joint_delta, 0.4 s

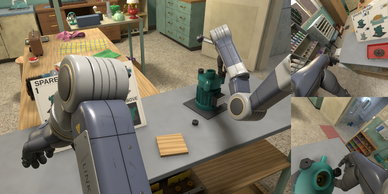R joints 19 37 29 86 -47 -92 43, 383 -577 182, 0 -1 -100, -23 -97 1, 24, tips 13 20 124, 15 75 126, 6 44 71, -10 41 61, -22 40 56. L joints 50 66 -55 107 47 -99 35, 513 240 329, 0 0 -100, -100 -3 0, 96, tips 15 12 123, 21 -106 124, 4 -106 125, -13 -107 122, -28 -104 102. Torso joints 661. Base. Camera 224 432 667, 42 -73 -53, -88 -47 -4

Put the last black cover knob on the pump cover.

R482498486570529465413499t502500500i499498500m501499503r500500503l500501501 B500500500
